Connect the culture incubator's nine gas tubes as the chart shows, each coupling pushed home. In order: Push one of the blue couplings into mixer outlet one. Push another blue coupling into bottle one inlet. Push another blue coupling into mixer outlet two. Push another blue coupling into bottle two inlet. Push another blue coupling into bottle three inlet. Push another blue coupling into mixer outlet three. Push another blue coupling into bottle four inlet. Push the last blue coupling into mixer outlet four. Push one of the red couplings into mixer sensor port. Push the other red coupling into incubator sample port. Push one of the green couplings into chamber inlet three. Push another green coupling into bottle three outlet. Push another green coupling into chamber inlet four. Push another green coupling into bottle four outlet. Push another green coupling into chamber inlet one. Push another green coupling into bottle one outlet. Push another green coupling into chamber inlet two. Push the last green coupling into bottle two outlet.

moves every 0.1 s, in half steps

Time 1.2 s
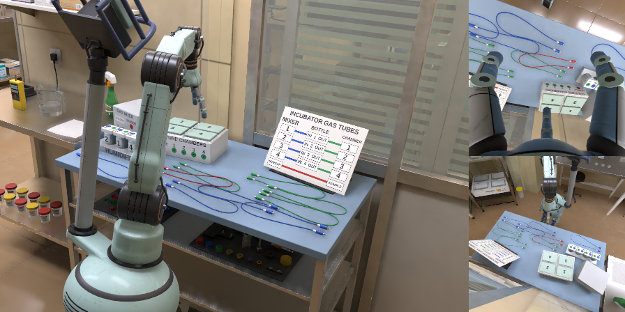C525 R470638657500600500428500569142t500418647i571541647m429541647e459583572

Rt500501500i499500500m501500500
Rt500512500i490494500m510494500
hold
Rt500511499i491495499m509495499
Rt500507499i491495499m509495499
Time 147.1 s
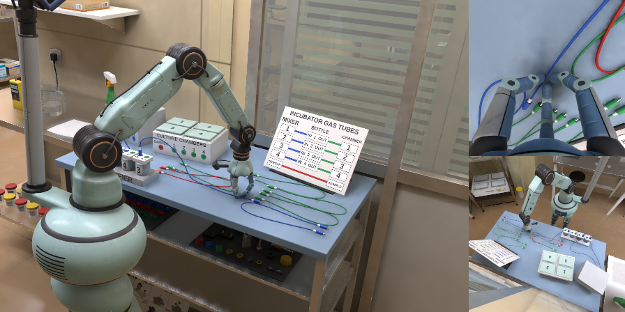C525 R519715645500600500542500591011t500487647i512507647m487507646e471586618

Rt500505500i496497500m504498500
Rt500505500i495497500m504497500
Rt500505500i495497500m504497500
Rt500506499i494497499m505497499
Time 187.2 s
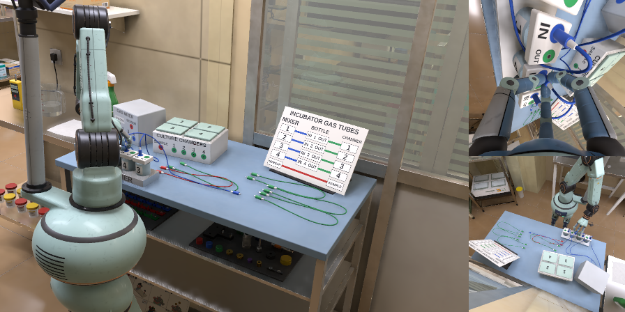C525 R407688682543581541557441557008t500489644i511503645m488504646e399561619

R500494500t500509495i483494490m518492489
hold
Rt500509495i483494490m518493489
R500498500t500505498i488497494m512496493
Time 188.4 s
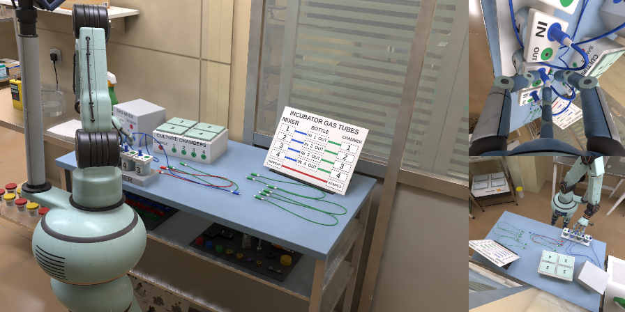C525 R407685682543580541557440557027t500478647i519511646m481511647e400560618

R489482488
R484484482
R478482479
R481470482
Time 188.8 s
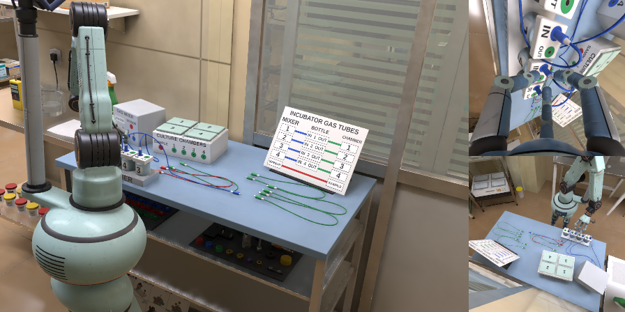C525 R403681678543580542557440557026t500478647i518510646m482510647e400558613

R489458488
R496446489
R499442489
R505442484
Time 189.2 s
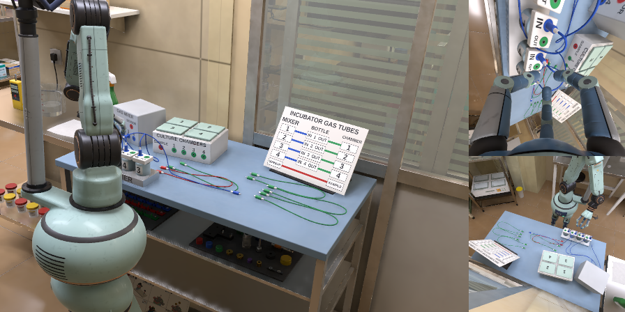C525 R402670675542580542557441557026t500478647i518510646m482510647e404554602

R511446483
R523462485494496498500
R532482490490490497500
R543488491485486496500
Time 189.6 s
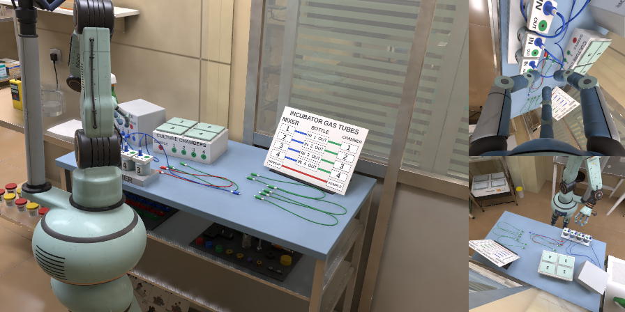C525 R408662672542582540553443563026t500478647i518510646m482510647e409552592

R554488490482482493500
R561488488479478494500
R565490486478476492500
R570494487476474491500
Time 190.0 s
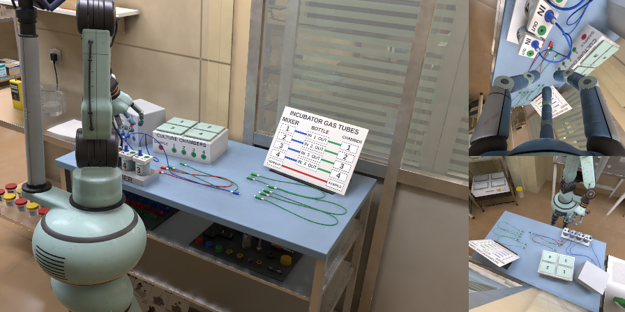C525 R421660669540585534538451579026t500478647i518510646m482510647e413551585

R571498489478474492500
R571504489477472494500
R573512487475472493500
R573518487475470493500
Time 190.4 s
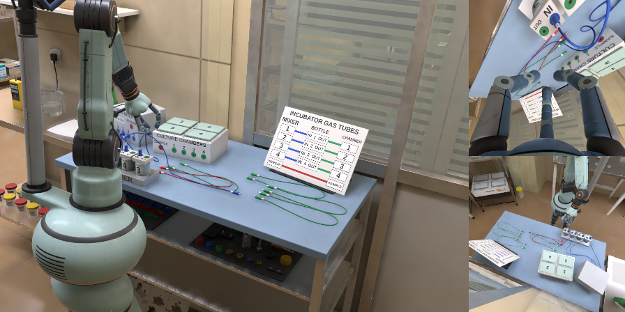C525 R437662666538589526518465592026t500478647i518510646m482510647e413551584

R571522489477470494500
R574526488475470495500
R575530487475468495500
R580532485474466497500
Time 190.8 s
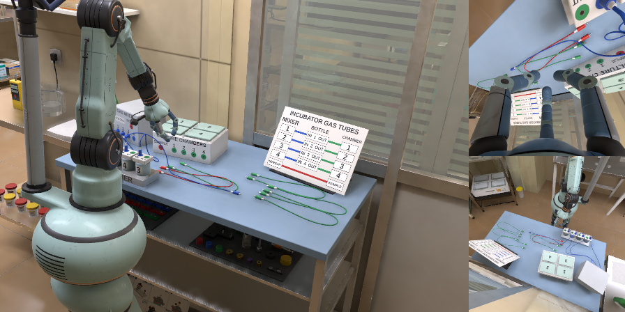C525 R453668664535592518495483598026t500478647i518510646m482510647e415551590

R580534485474466497500
R581536483474466497500
R581538483474464497500
R585540482474462497500
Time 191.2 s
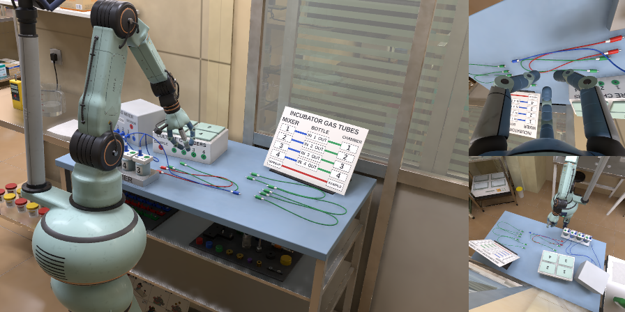C525 R471676660532594509469502595026t500478647i518510646m482510647e422554600

R589544480474462500500
R590546481475460503500
R592550479475458503500t500504500i497499500m502499500
R589554480475458503500t500504498i496498498m505497498
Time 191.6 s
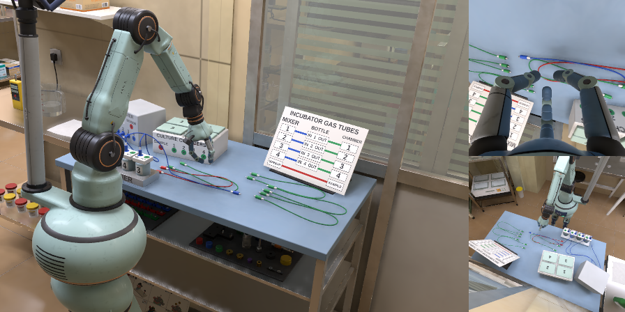C525 R491687655528596500442517580024t500480647i517510646m483510647e435560610

R586558480473456504500t500503500i497499500m502499500
R578560481476460507500t500504498i495497498m506497497
R567560485481462505500t500500501i500500501m499500501
R550556489483468505500t500503499i496497498m505497498
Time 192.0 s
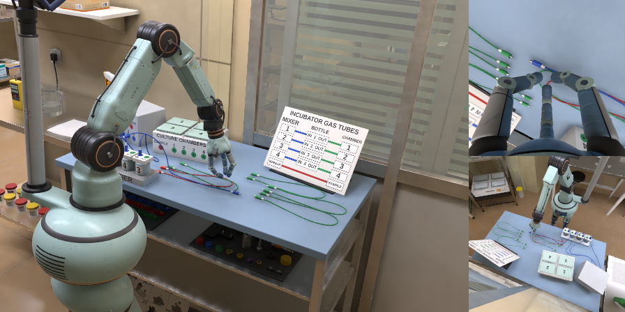C525 R507700651525597492421525556016t500483646i514508645m486508645e450571619

R539550493486474504500t500498501i502501501m498501501
R528540494492480504500m498501501
R517526495495488503500t500498501
R507512498497494500500
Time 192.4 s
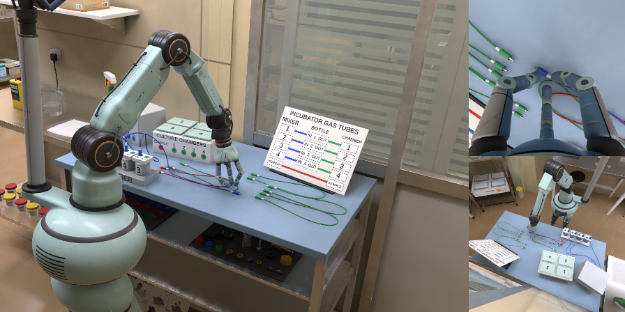C525 R512707650523597489414525544019t500482647i515509646m485508646e457578623

hold
hold
hold
R500502500
R503506500
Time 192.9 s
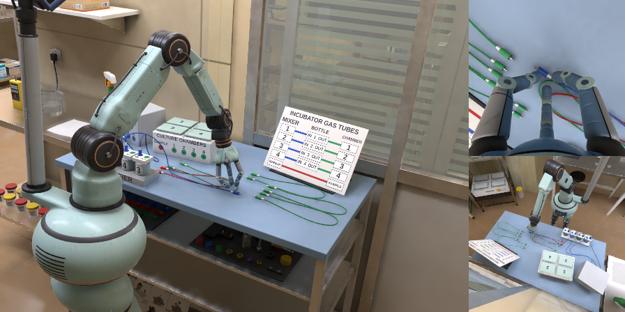C525 R512707650524597489414526543020t500482647i515509646m485509646e458578623

R506508499500498500500
R507510501
R507510501
R506508502
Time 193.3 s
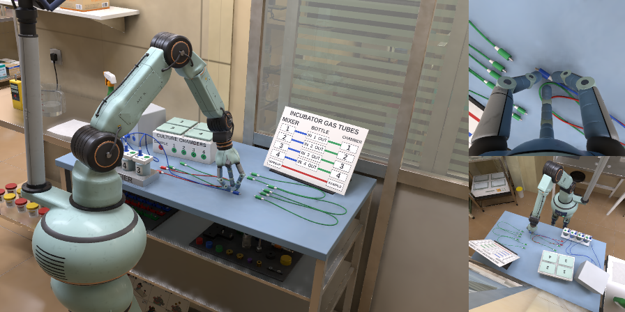C525 R514709650524597489413526543020t500482647i515509646m485509646e459580623

R504508501499498502500
R506510499
R506512499500498500500
R506510499
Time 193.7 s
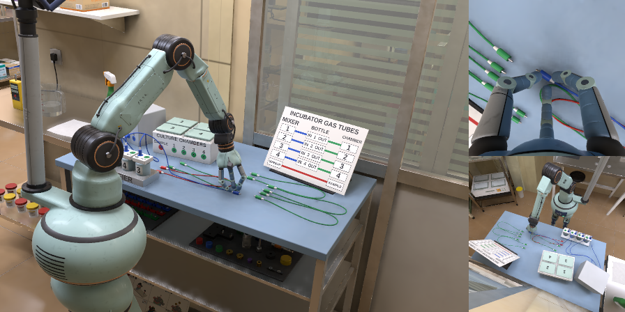C525 R515712650523597489413526541020t500482647i515509646m485509646e461581624

R504508501
R502506501
R500506500
R500508500
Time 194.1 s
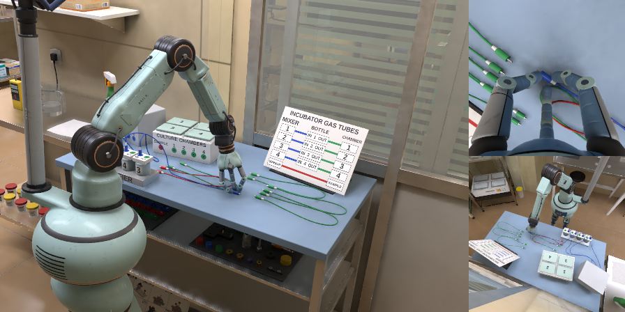C525 R515713650523597489413526541020t500482647i515509646m485509646e461583625

R500508500
R500506500
R500506500
R500500500
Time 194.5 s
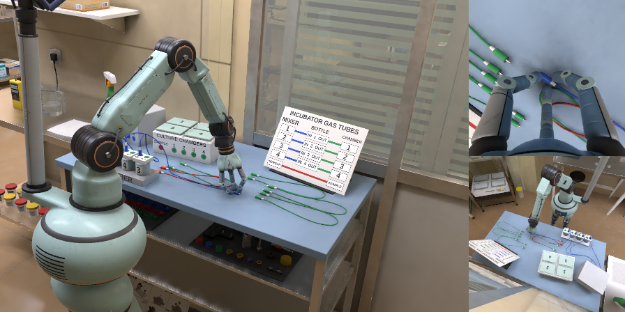C525 R515714650524597489413526541019t500482646i515509646m485509646e462583625

hold
hold
hold
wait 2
R500504500
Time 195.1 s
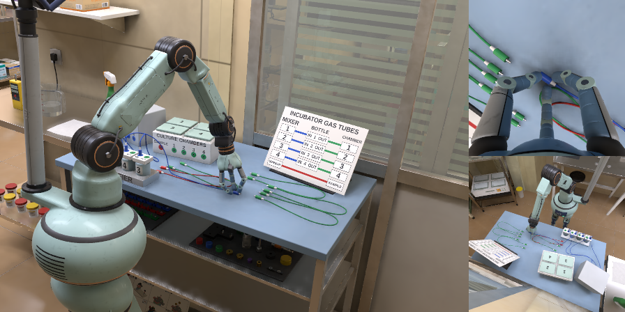C525 R515714650523597489413526541019t500482647i515509646m485509646e462583625

R500508500
hold
R500506500
R501506498
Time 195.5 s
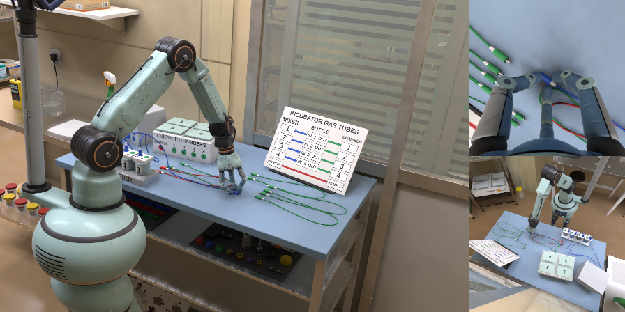C525 R515714650524597489413526541019t500482646i515509646m485509646e462583625

R504506498
R504506498
R504506498
Rt500499501
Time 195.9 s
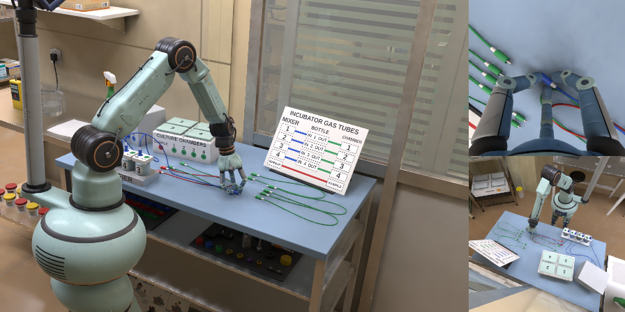C525 R516714650524597489413526541019t500483646i515509646m485509646e462584625

hold
hold
Rt500499501
Rt500499501
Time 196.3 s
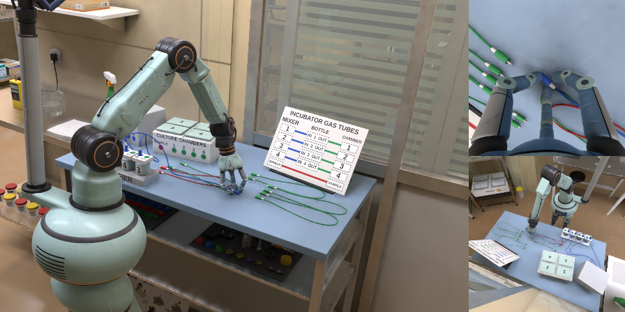C525 R516714650524597489413526541019t500482646i515509646m485509646e462584625

hold
R500506500
hold
hold
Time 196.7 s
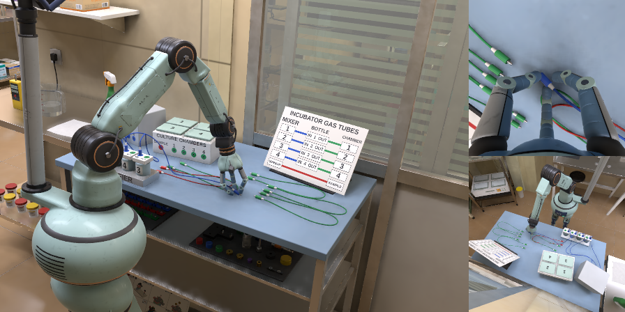C525 R516714650524597489413526541020t500481647i515509646m485509646e462584625

Rt500501500
hold
hold
Ri497498500m504498500
hold
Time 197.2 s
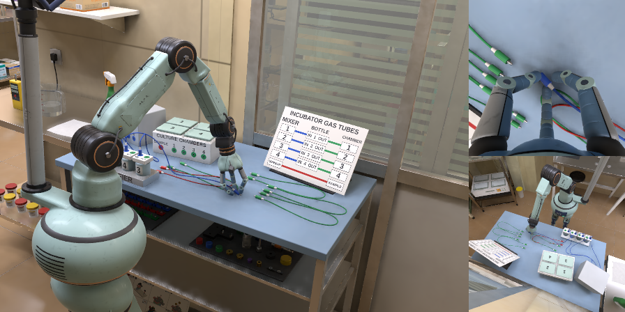C525 R516714650524596489413526541019t500481647i515508646m486508647e462584625

Ri496498500m504498500
Ri496498500m501500500
hold
Rt500502499i500501500m501499499
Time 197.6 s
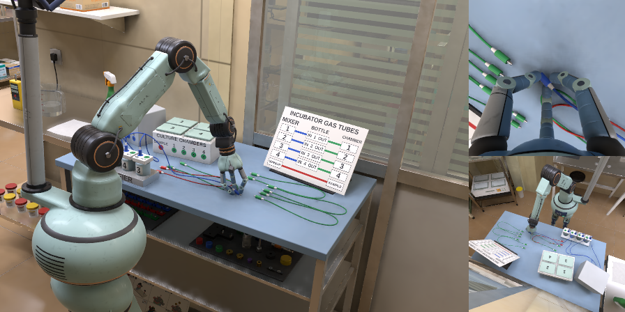C525 R516714650524597489413526541016t500481647i512507647m487508647e462584625

Rt500508497i494496497m509495496
Ri494496496
R502502501
R500492500i493497496
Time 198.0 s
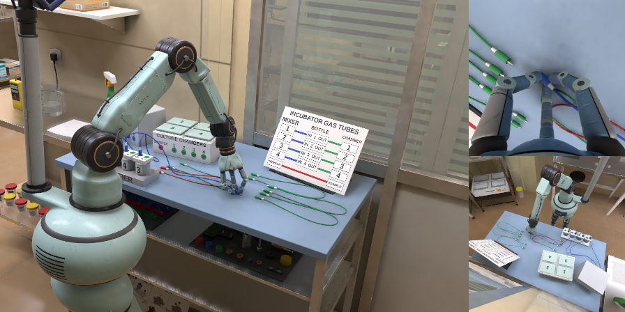C525 R516714650524597489413526541014t500482647i511506646m488507647e462584625

R500480500t500508497i492496496m509495495
R500466500i491495495m510494494
R501468498i489495495m511495494
R500482500t500505497i488495493m512495493
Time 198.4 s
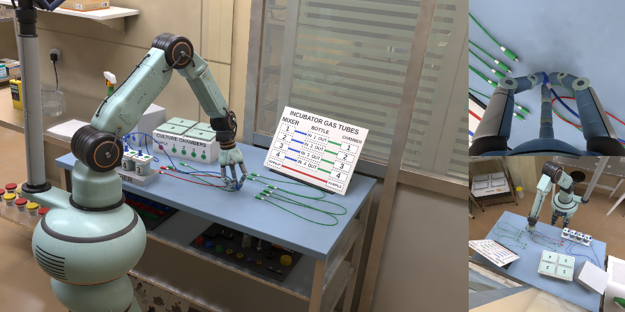C525 R516708650523597489413526541010t500485646i511505646m489505646e460580623

Rt500506497i487495493m513495493
Rt500507497i486495492m514494492
Rt500508496i485494491m515494491
Rt500509496i484494491m517494491
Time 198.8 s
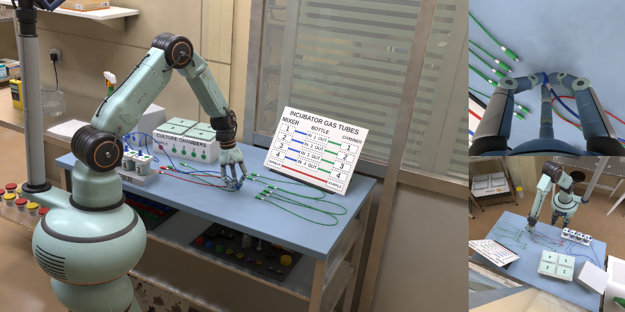C525 R516708650523597489413526541009t500486645i511505645m489505646e460580623

Ri483493490m518493490
Rt500510495i482493489m519493489
Ri481493488m520492488
R497492503498498499500t500511494i480492487m521492487
R490480510500494497500i479492486m522491486
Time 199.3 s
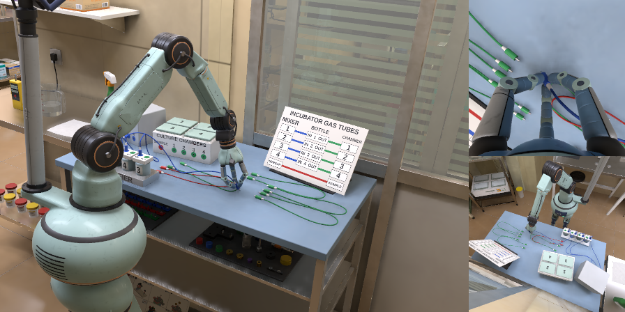C525 R516707650524596489412526541009t500487645i510505645m489505646e459579623

R479466519498490496500t500512494i478491486m523491485
R470454527498488493500t500513494i477491485m524490484
R461448538496486492500t500513493i476490484m525490483
R448442551496482492500t500514493i475490483m526489482
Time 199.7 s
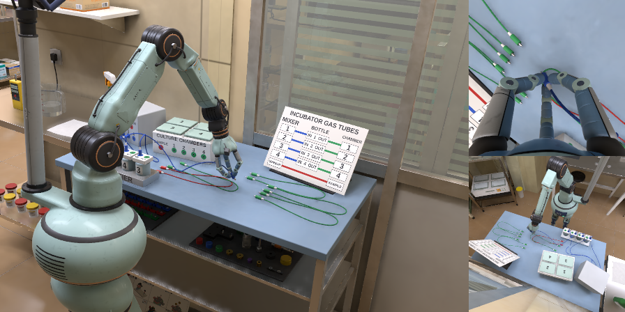C525 R510698656530595490411531532008t500487645i510505645m489506646e451573622

R438446557498480490500t500514492i474489482m527489481
R428450563499480492500
R427456564498480493500
R426460566498480493500
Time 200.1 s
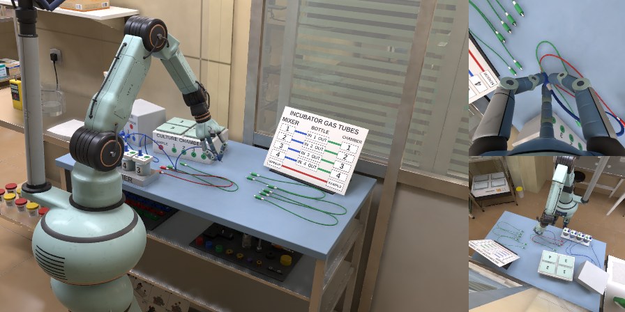C525 R496687669537593493409538518008t500488645i510505645m490506646e439568622

R423464569499482492500
R423470566499482492500i473490481
R421472565499482492500
R419472568501482493500t500513493m528489480
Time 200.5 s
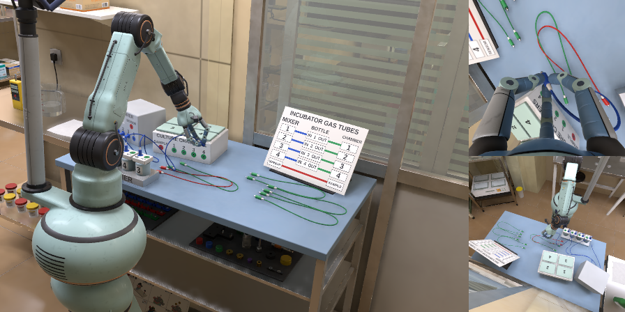C525 R479679684544590498410544505008t500488645i510506645m490506646e429566624

R419474568501482493500
R418476565501480493500
R416478565499480492500
R417480564500482490500
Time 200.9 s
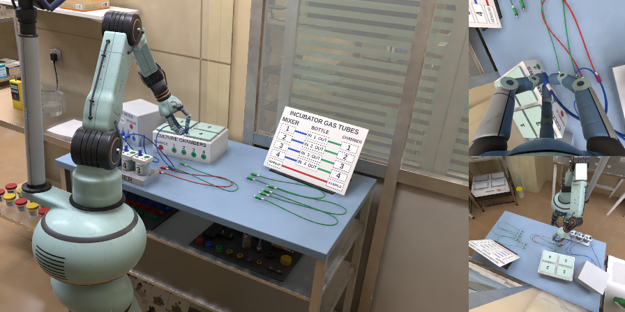C525 R461674698550587505414550492008t500488645i510506645m490506646e420566628

R416482565502482491500
R415484562502482491500
R417484561502482491500
R414486561502482491500t500512494m529490480
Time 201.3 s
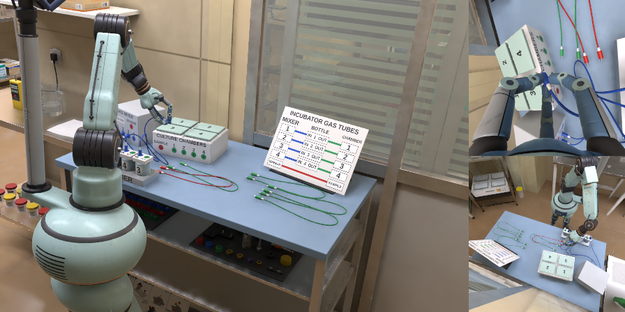C525 R442670712555583513419556482008t500488645i510506645m490506646e411569633

R412490560503480490500
R409492560502480488500
R411494559502480488500
R409498560503480490500t500509496i476492485m526491483
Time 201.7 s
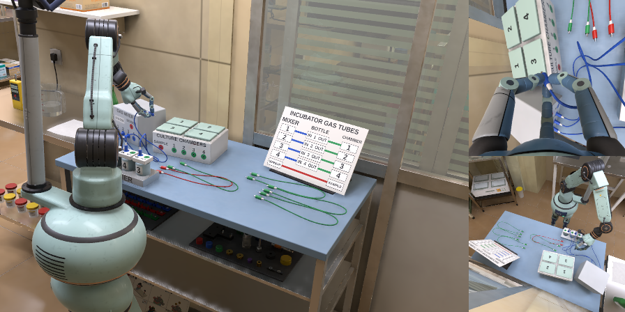C525 R422668726559578522428563471008t500487645i510506645m490506646e401575639

R412502557505480488500t500506497i478494487m524493485
R409508555503478487500t500509495i475492483m526491482
R407518553504476485500t500511494i472490480m528490480
R413530550504476485500t500509496i474492483m526491483
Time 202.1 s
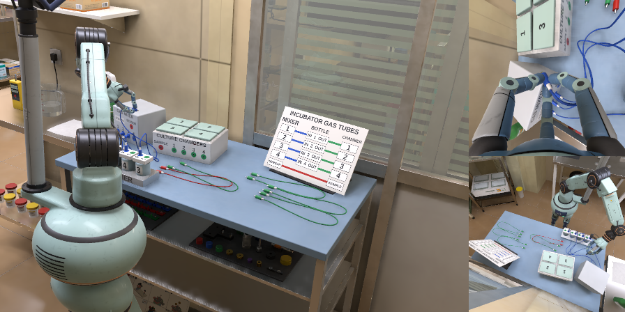C525 R403669738562571533440570462008t500487645i510506645m490506646e390584646

R419550542504474483500t500510494i472490480m528490480
R432570532502474481500t500511494i471490479m529489479
R454588519502474481500
R479598504501476483500i472490480
